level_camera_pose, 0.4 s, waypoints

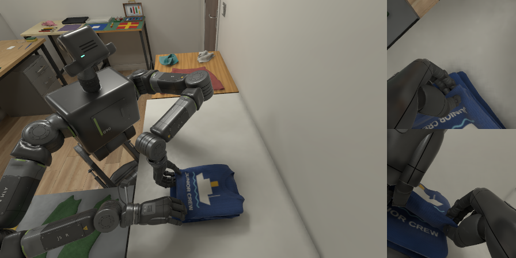R -59 634 227, 64 77 8, 76 -64 10, 3, tips 16 40 123, 22 58 126, 4 57 125, -13 52 122, -28 53 109. L -77 636 368, 70 71 9, 70 -71 9, 4, tips 18 -40 123, 21 -59 126, 4 -58 125, -12 -54 122, -28 -55 109. Base. Camera 709, -1 72 70, 100 2 0
R485659307564577508576436510003t500500500i500500500m500500500r500500500l500500500 L481659342570571509570429509004t500500500i500500500m500500500r500500500l500500500 B500500500

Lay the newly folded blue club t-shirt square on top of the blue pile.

R484659307564577508576436510000t501515494i498488496m501494498r500499500 L480659342570571509570429509000t499483493i499511496m500504498r500501500
